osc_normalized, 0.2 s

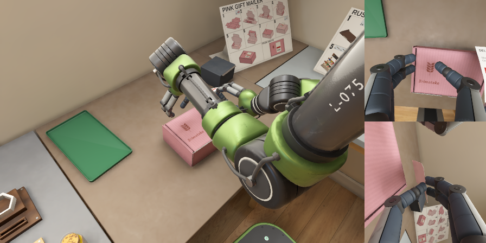R 493 -32 168, 97 6 -25, 25 2 97, 0, tips 0 -5 144, 12 6 146, -12 7 146. L 538 116 154, 21 7 -98, 4 -100 -6, 35, tips 0 27 145, 12 -25 147, -12 -26 147. Base. Camera 69 459 692, 55 -43 -72, -61 -79 1

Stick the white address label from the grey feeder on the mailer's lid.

[-0.103, 0.176, -0.007, -0.001, -0.001, -0.018, 1.00, 0.000, 0.000, 0.000, 0.000, 0.000, 0.000, 0.000, 0.000, 0.000, 0.000, 0.000, 0.000, 0.000, 0.000, 0.000, 0.44, 0.000, 0.000, 0.000, 0.000, 0.000, 0.000, 0.000, 0.000, 0.000, 0.000, 0.000, 0.000]
